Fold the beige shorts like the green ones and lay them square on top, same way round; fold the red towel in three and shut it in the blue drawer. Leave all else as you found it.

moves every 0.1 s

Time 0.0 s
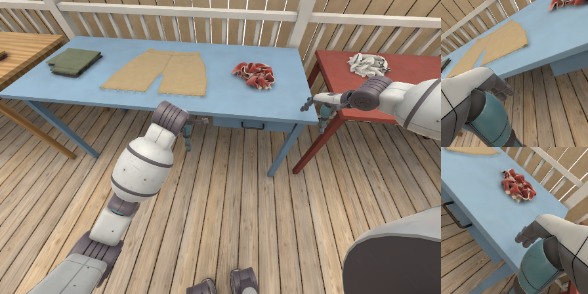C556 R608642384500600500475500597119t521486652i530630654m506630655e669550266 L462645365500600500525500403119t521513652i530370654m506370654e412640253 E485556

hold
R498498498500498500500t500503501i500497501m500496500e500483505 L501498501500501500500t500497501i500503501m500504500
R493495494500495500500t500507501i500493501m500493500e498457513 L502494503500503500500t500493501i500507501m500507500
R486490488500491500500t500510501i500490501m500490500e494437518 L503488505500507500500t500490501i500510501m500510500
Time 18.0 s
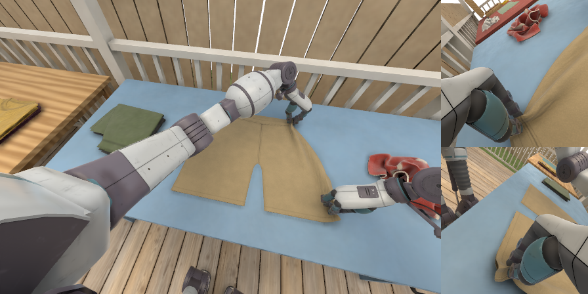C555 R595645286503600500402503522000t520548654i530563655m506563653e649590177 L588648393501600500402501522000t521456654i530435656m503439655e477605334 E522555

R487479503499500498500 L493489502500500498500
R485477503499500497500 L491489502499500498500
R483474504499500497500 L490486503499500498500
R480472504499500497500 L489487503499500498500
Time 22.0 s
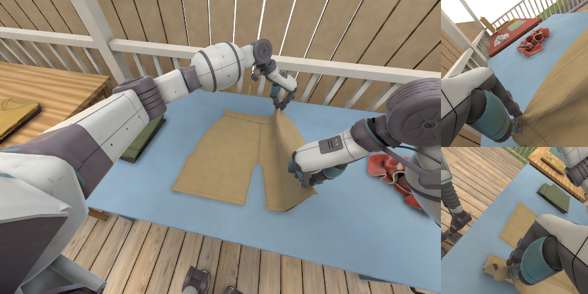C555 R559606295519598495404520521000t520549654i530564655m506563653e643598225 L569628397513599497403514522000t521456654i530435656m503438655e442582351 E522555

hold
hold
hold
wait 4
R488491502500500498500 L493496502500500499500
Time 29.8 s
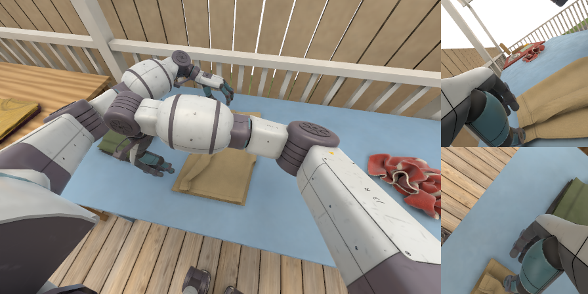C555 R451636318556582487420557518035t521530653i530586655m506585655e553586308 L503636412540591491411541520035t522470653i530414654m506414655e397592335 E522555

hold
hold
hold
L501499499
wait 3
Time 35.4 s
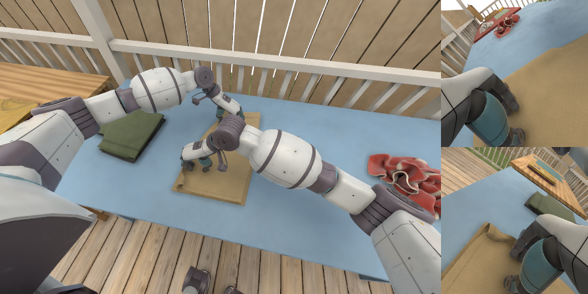C555 R478650328500600500402500522035t521530653i530586655m506586655e603610274 L511650388504600499402505521035t521470653i530414654m506414655e393587335 E522555

R490499491e496500503 L501499514
R487499489 L500499518
R484500487 L500499520
R483499486 L499499523
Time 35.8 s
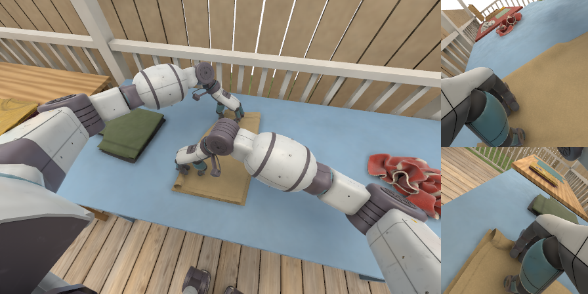C555 R473650324500600500402500522035t521530653i530586655m506586655e600611275 L511649395505600498402505522035t521470653i530414654m506414655e397587337 E522555

R483499486 L499499523
R484500486 L498500523
R483499486 L497500523
R482499488 L496499521
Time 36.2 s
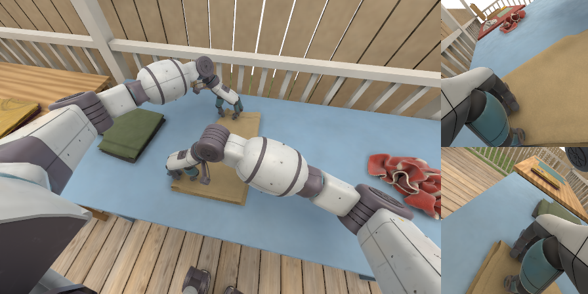C555 R466650318500600500402500522035t521530653i530586655m506586655e596613276 L510649405505600498402505522035t521470653i530414654m506414655e402587340 E522555

R482499491 L493498519
R480496495 L488496517
R479493497 L485495516e498493502
R483490499 L485492513e496492502
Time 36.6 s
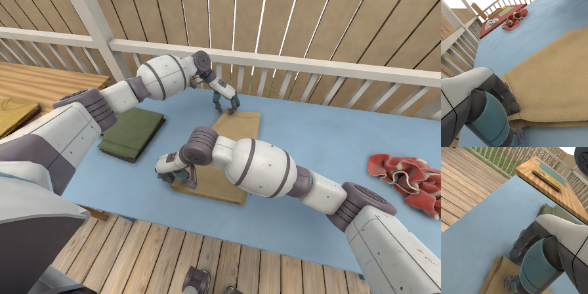C555 R458648315500600500402500522035t521530653i530586655m506586655e589614279 L506648412505600498402505522035t521470653i530414654m506414655e404585341 E522555

R489488501 L487489510e496492502
R494484501 L490485507e496492501
R495481501 L492482506e496491502
R497480501 L494481505
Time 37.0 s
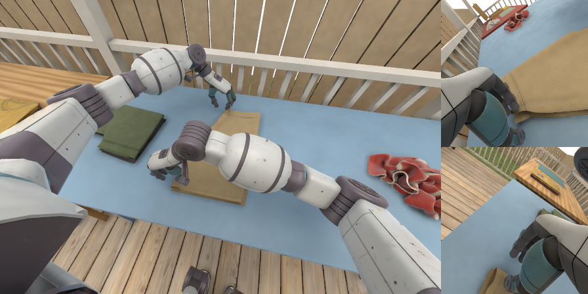C555 R454642316500600500402500522035t521530653i530586655m506586655e586613282 L502642416505600499402505522035t521470653i530414654m506414655e403582342 E522555

R498483500 L496483503
R499485500 L498485502
R499489500 L499489500
R500494500
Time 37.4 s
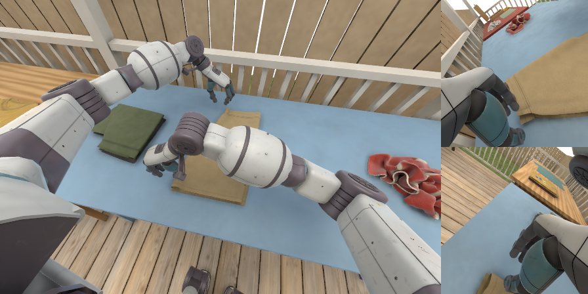C555 R454636316500600500402500522035t521530653i530586655m506586655e585610285 L500636416505600499402505522035t521470653i530414654m506414655e402580343 E522555

R500498500 L500498500
hold
hold
R505498501500501500500t500498500i500502500m500502500 L500500500500499500500t500502500i500498500m500498499
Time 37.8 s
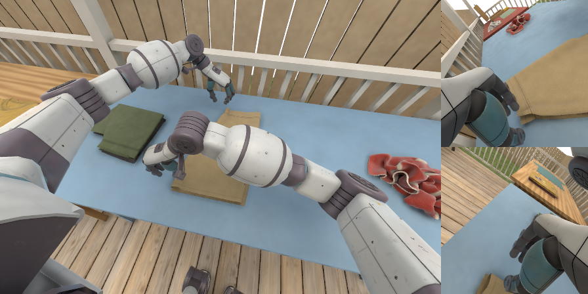C555 R454635316500600500402500522035t521530653i530586655m506586655e585610285 L500635416505600499402505521035t521470653i530414654m506414655e402579343 E522555

R511496502500502500500t500494500i500506500m500505500 L501500500500498500500t500505500i500494500m500495499
R519494503500504500500t500491500i500509500m500509500 L501499500500497500500t500509500i500491500m500491500
R523493503500505500500t500492500i500508500 L501499500500495500500t501508500i500492500m500492500
R529492505499506500500m500505500 L501499500500494500500
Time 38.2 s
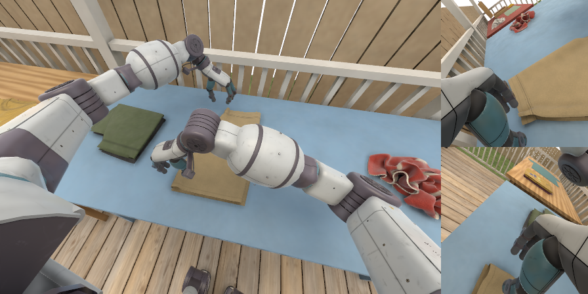C555 R461632317500600500404500527053t521522653i530595655m506595655e590609283 L501635416505600499401505516052t521478653i530406654m506406654e400579342 E522555

R533490507499507500500 L502499500499493500500m500498500
R538489509499508500500 L503499500499492500500t500501500
R542489510500509500500e534490485 L503499500500491501500
R545489513500509500500 L503499499500490501500
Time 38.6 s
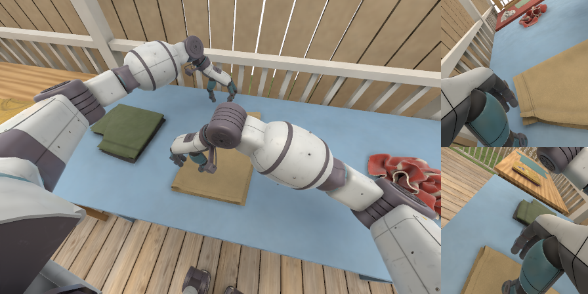C555 R477628321499600499408500539055t521520653i530596655m506596655e603607277 L502634416504600499400504504054t522480653i530405654m506404654e398579341 E522555

R546489515499510500500 L503499499500489501500
R545490517499510500500 L503500499499489500500
R543491518499511500500 L503499500499489500500e493495498
R541493520499511500500 L504499500499489500500
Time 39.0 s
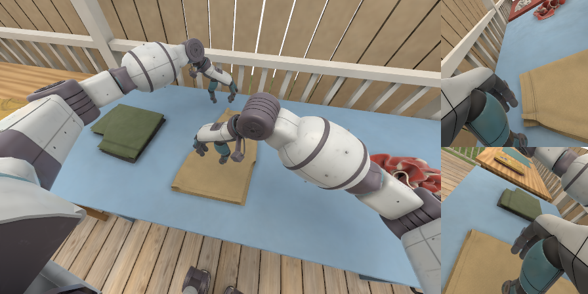C555 R496624328498600498415499552055t521520653i530596655m506596655e616603269 L503634416503600498401503488055t522480653i530405654m506404654e395579340 E522555

R539494521499510500500 L504498500500489501500
R537495523499510500500 L503501499500489501500
R535495524500511500500 L503500500500489501500
R532497526500511500500 L503500500499489500500
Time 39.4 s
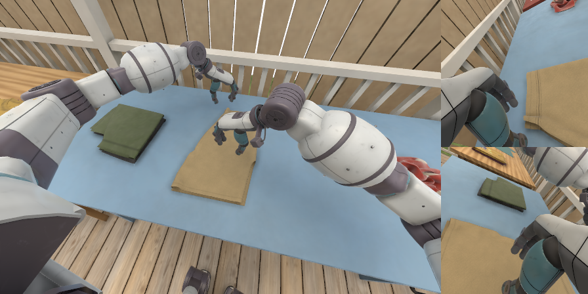C555 R511622337497600498423500564055t521520653i530596655m506596655e623599263 L505634416502600498404501473055t522480653i530405654m506404654e393577340 E522555

R530499527500510500500 L504500499499489500500
R527500529499511500500 L504500499500489501500
R526501532499512500500e504493501 L505500499500490501500
R526502535499512499500 L504500499499490501500
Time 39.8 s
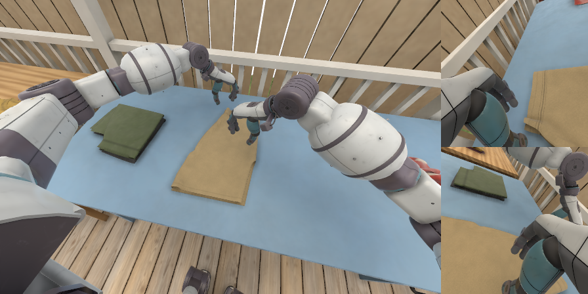C555 R522622350497600496434500575055t521520653i530596655m506596655e626598262 L506634416502600497409500458055t522480653i530405654m506404654e392577339 E522555

R527503538499512499500 L504500499499489500500
R526505541499512500500 L504502500499489500500
R525506543499513500500 L504503500499489501500
R524507544499513500500 L505504499499489501500
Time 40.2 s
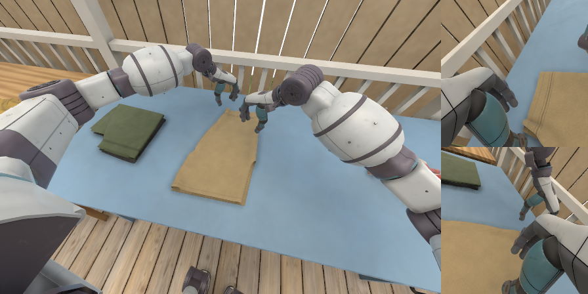C555 R533624366496600494449503586055t521520653i530596655m506596655e625596265 L508635415501600495417498444055t522480653i530405654m506404654e393577339 E522555

R523508545499512500500 L505505499499489500500
R522510545499512500500e490496516 L504507499499490500500e502501501
R519510544500512499500 L505508499499490501500
R517511542500513499500 L505508499499489501500
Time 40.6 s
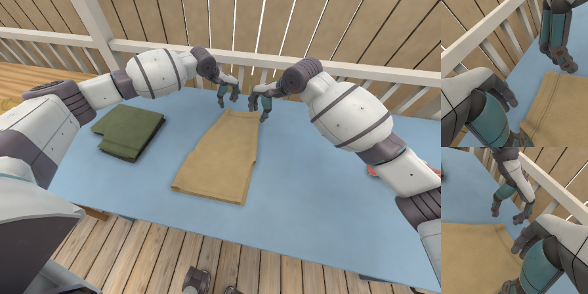C555 R542628384495600493464505593055t521520653i530596655m506596655e620594271 L510638415501600494427497432055t522480653i530405654m506404654e394578340 E522555

R513512540500512500500 L505509499499489500500
R510514536500511499500 L504510499499490500500
R506516531500510499500 L504509499499491501500
R501520526500508499500 L504509499499491501500
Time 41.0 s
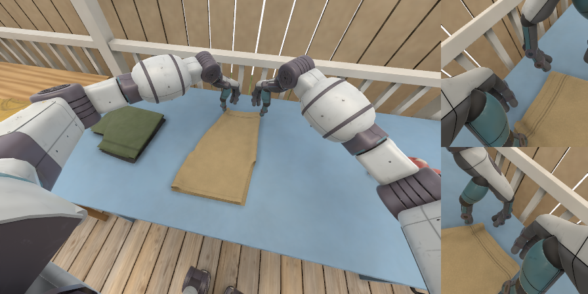C555 R547634398494599492479506598055t521520653i530596655m506596655e613594278 L512641414502600492437495422055t522480653i530405654m506404654e396580340 E522555

R498523522500506499500 L504508499499492500500
R495523518501505500500 L503507499499494500500
R495521514501504500500 L502505500499495500500
R496517510501503500500e491502505 L502504500500496500500
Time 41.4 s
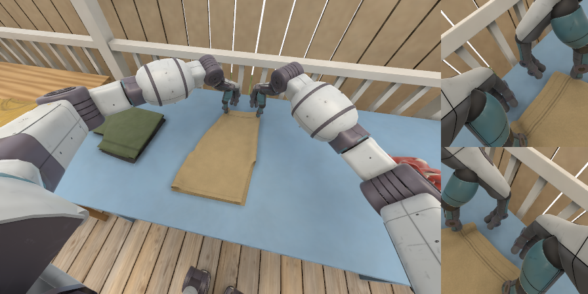C555 R545643405493599492486507599055t521520653i530596655m506596655e606597282 L513644414503600491444494417055t522480653i530405654m506404654e398583340 E522555

R497512508501502499500e493500504 L502503499500497501500
R498506504
L501500500500499500500
hold
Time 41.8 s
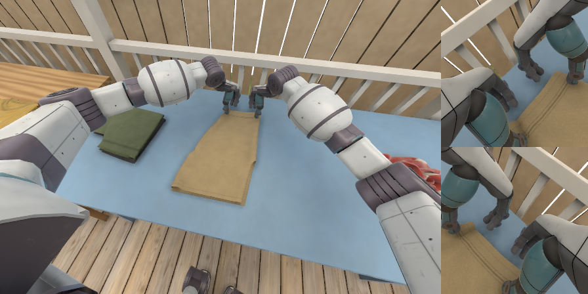C555 R545645407494600493487506599055t521520653i530596655m506596655e604597283 L513645414502600491446494416055t522480653i530405654m506404654e398583340 E522555

L500500500
hold
R500503501 L500503500
R500505501 L500505499
R500508500501500500500 L500509499501500499500
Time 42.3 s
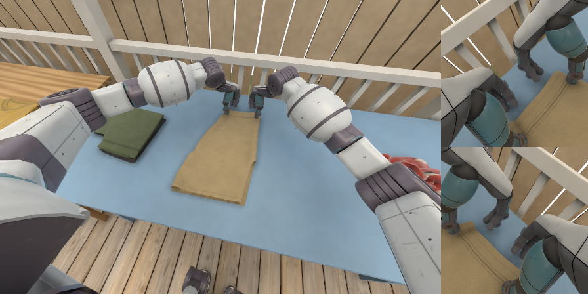C555 R545646407494600493487506599055t521520653i530596655m506596655e604598283 L513646414503600491446494416055t522480653i530405654m506404654e398584340 E522555

R500510499502500501500 L500510499
R500512499502500501500 L500512499502500499500
R500511500502500500500 L501511499
R500508500502500500500 L500509499
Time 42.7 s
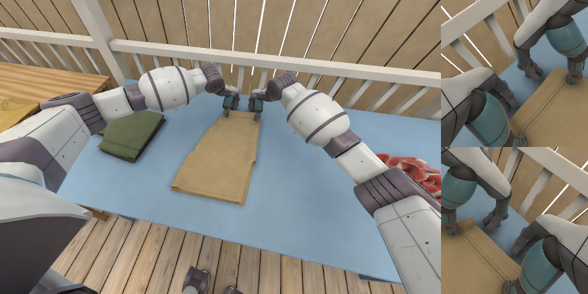C555 R545650407493600496487503599055t521520653i530596655m506596655e604600282 L513650414504600493446496416055t522480653i530405654m506404654e398586338 E522555

R499507500 L500506500501500499500
Rt501500500 L500505500
hold
hold
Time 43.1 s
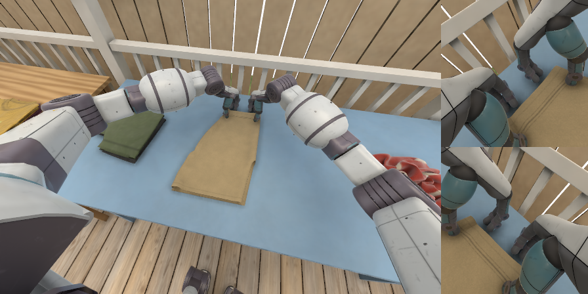C555 R545652408493600497487502599055t521520653i530596655m506596655e603601281 L514651414505600494446497416055t521480653i530405654m506405654e398587338 E522555

hold
R500503499t501502501i500498500m500498500 L499504499499500501500t500498500i500501500m500501500
R500503498t501505500i500495500m500495500 L498504498t500495500i500504500m500504500
R500503497499500499500i500495500m500495500 L498504497499500501500e498497501
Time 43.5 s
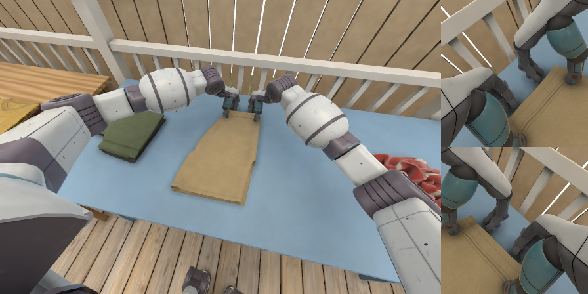C555 R545652407493600496487503599050t521522653i530593655m506593655e604601281 L513651414504600493446496416051t521478653i530407654m506406654e398587338 E522555

R500503497498500499500t501505500i500495500m500495500 L498504497499500501500t500496500i500504500
R500503497i500495500m500495500 L498504497499500501500t500496500i500504500m500504500
R501503497499500500500t501503500i500495500m500495500 L498504498498500501500t500497500i500504500m500504501
R501503497498500500500t501504500i500495500m500495500 L498504497498500501500t500497500i500504500
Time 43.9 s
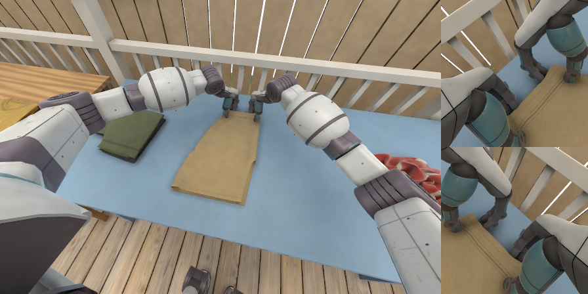C555 R545651405494600494487505599039t521527653i530587655m506587654e604601281 L513651413502600492446494416042t521474653i530411654m506411654e397585339 E522555

R500503497t500503500i500495500m500495500 L498504497498500501500t500497500i500504500m500504501
R500503497498501499500t500503500i500495500m500495500 L497504496498500501500t500497500i500504500m500504500
R500503497t500503500i500494500m500495500 L497504496498500502500t500497500i500504500m500504500
R500503497498500500500t500503500i500494500m500496500 L497504496t500497500i500505500m500504500
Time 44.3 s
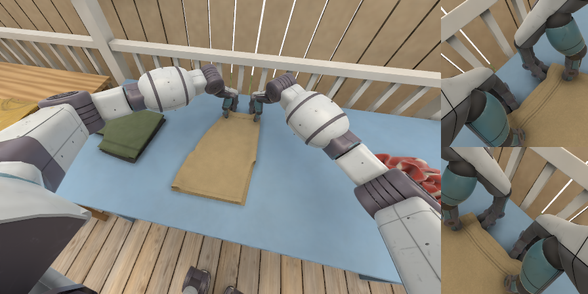C555 R545652404495600492487507599029t521531653i530581655m506581654e604601281 L512651411501600491446493416034t521470653i530415655m506415654e397585339 E522555

R500503496498500500500t500503501i500494500m500496501 L498504497498500501500t500497500i500505500m500504500
R501503496498500499500t500503501i500494500m500496501 L497503497498500501500t500497500i500505500m500504501
R500503496498500499500t500503500i500493499m500496500 L497503497498500502500t500497500i500505500m500504501
R501503496t500505500i500493500m500495500 L497504497498500502500t500497501i500506500m500504501
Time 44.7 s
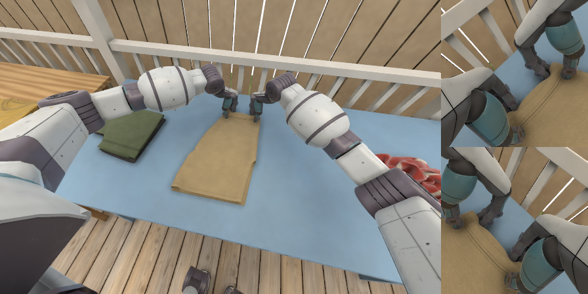C555 R545652403496599490487509599020t521535653i530575655m506576654e604600281 L511651410499599489446491416026t522467653i530420655m506420654e397585339 E522555

R501503496498500500500t500506500i500493500m500495500 L497504497t500496500i500506499m500505500
R501503497497500500500i500493499m500495500 L497504497498500501500t500496500i500507499m500505500
R501503497t500505500i500490499m500494500 L496504497498500501500t499494500i500507500m500505500
Rt500506500i500490499m500494500 Lt499495500i500505500m500505500
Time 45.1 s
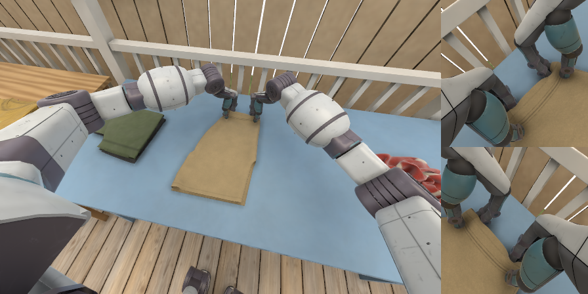C555 R545651402496599488487512599011t522539654i530571656m506570655e604600281 L511651409499599488446489417017t522463654i530425655m506425655e397584339 E522555

R501503498t500507500i500496499m500494500 Lt499495500i500506500m500505500
Rt499508499m500494499 L498504499499499501500t499494500i500508499m500506500
Rt499503499m500493499 Lt499493499i500508499m500506499
R501504500m500493499 L498504500499500501500t499498499i500504499m500507499
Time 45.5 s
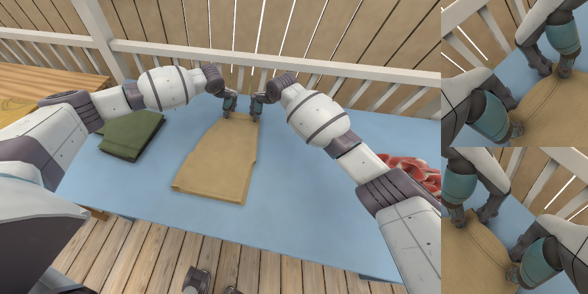C555 R545651401495599488487512599005t522542654i530570656m506565655e604600281 L511651409498599487447488416010t523460654i530429656m506429655e397584339 E522555

Rt501517495i499487496m500496497 Lm500507499
Rt503530489i498479492m501493495 Lm500506499
Rt504539483i498473488m501490493 Lm500506499
Ri499477489 Lm500506499
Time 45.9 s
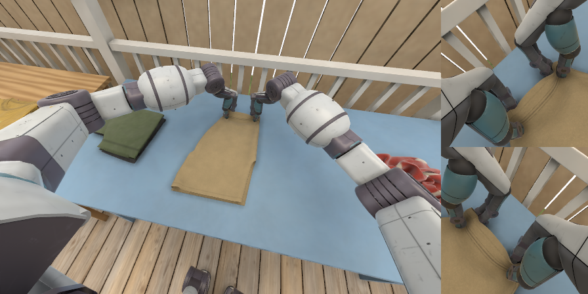C555 R545651401495599487487512598000t522546653i529564654m506564654e604600281 L511651409498599487446488416008t523460653i530429655m506435655e397584339 E522555

Lt500490497i499508497m500503498
Lt501477493i499517494m501507496
Rt504536484 Lt503465486i499524490m501510494
Lt503465486i499522490m501511494
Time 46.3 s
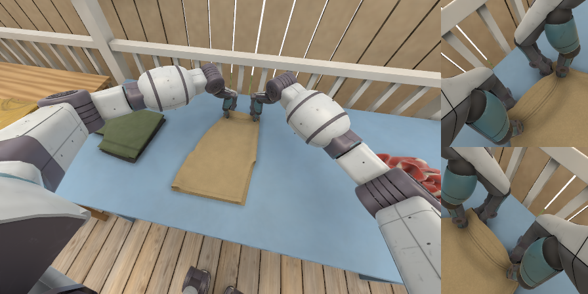C555 R545651401495599487487512598000t522546653i530564654m506564654e604600281 L511651409498599487446488416000t524456653i532434654m506437654e397584339 E522555

Ri499477489 Li498522490m501511494
Lt501466485m501511494
Ri499477489 Lt500466485m501510495
Rt504536484 Lt501466485i495523490
Lt501465485i495523489
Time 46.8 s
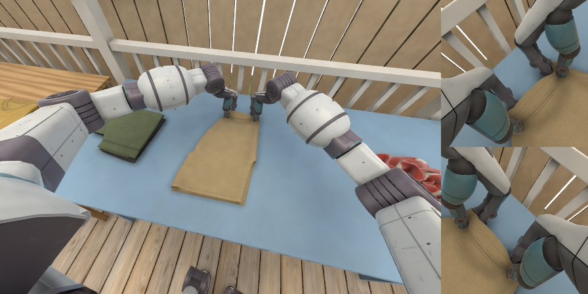C555 R545651401495599487487512598000t522546653i529564654m506564654e604600282 L511651409498599487446488416000t524455653i530433655m506439653e397584339 E522555

R501500499 L498500500i496524489m501510495
R501495498 L498495499i499525489
R500487496 L497487496501500500500m501511495
R500478493501500499500t504536484e510491499 L497479493t501464484
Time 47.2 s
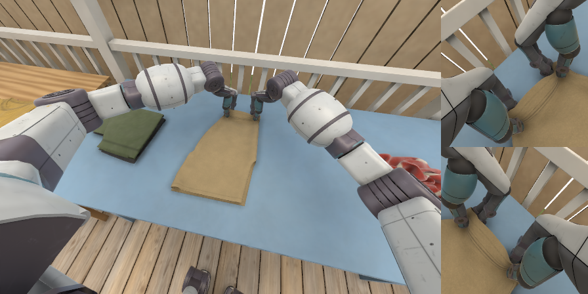C555 R544648400496599487487512598000t522547653i530565654m506563654e605599280 L510647407498599488446489416000t524455653i530434655m505440653e396583338 E522555

R499471490i499476489 L496472489501500499500i498526488
R499467487502500500500 L496468487501500499500t502463484m502511495
R498467484m501489495 L495467485e486485499
R498467483502500500500 L496466484501500500500i498526488e486484499
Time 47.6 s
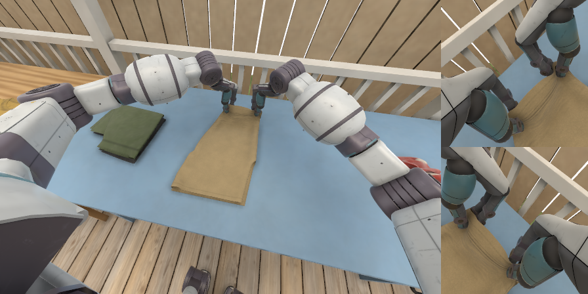C555 R543635394496599490487509599000t522547653i530565655m507563654e610596279 L509635402500599489446491416000t524455653i531434655m504442654e391579338 E522555

R498467482 L495467482502500499500i498527488e486486497
R497467480501500500500 L495468480m503509494e485488496
R496468479501500500500i499475488 L494469479501500499500t502462483e486487496
R497470477502500500500 L494470478501500499500
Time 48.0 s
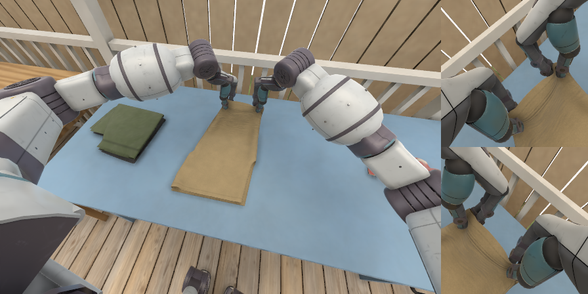C555 R541622387496600493487506599000t522547653i530565655m507563654e616594277 L507622394501600492446494416000t524456654i529434656m504442654e385574336 E522555

R497470477 L494471477501500499500
R497473475501500500500 L493473476501500499500i499527487
R496474474502500500500 L493473475501500500500
R495474473e513493492 L492474474502500500500
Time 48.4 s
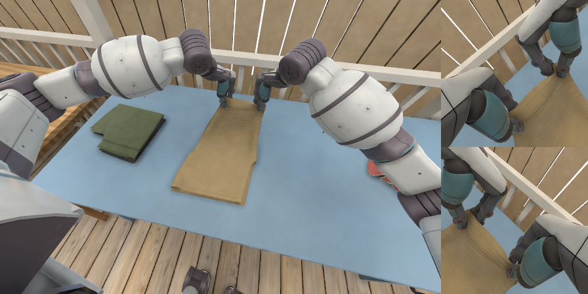C555 R539611377495600497487502599000t522547653i530565655m507563654e620592273 L505611384503600495446497416000t524456654i530434656m505441654e379570334 E522555

R496477474501500500500e512492493 L493477474502500499500
R496479476501500500500 L494480476
R497485480501500500500 L495485481
R498489485 L496489486500500500500
